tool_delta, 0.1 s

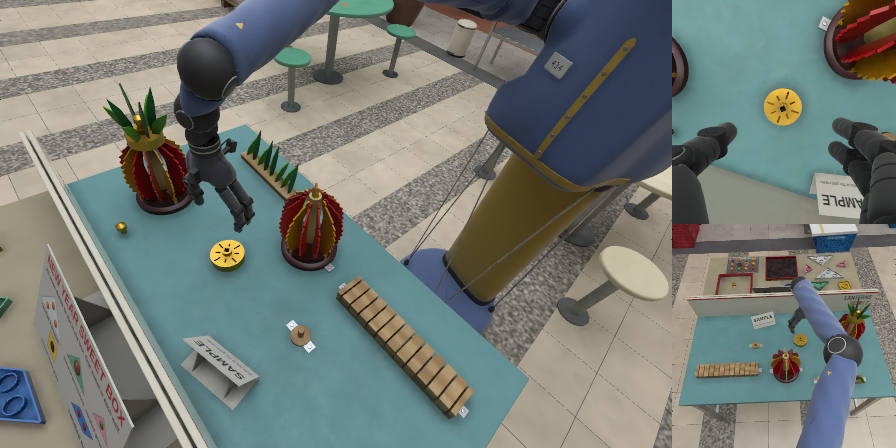R -201 611 538, 2 100 0, 88 -1 -48, 109, tips 0 -67 177, 15 65 178, -15 65 178. Base. Camera 813, 10 76 65, 99 -13 0

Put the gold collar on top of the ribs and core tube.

R499498558501500500501t500500500i500500500m500500500 B500500500
